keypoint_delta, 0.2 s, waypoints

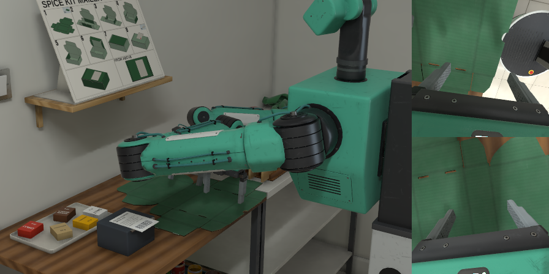R -61 771 1907, -22 91 -36, -84 1 53, 100. L 61 754 1749, -4 100 2, 84 5 -54, 110. Base. Camera 1652, 0 31 95, 100 -1 0

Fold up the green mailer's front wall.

R500501499499500501499499501 L519511529500500501500499501 B500500500
